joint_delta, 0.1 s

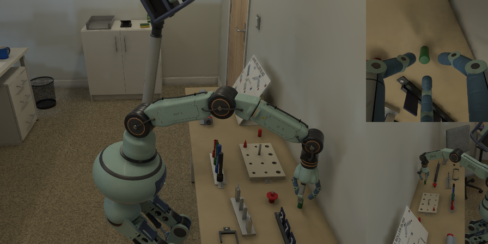R joints 6 52 51 1 67 41, 643 -71 842, 1 0 -100, 68 -73 1, 40, tips 0 -28 147, 24 14 147, -25 14 146. Torso joints 207. Base. Camera 484 -1245 1793, -23 84 -49, 97 26 -1

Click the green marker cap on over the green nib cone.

R496506519499475504490t500504500i496497500m504498501 B500500500
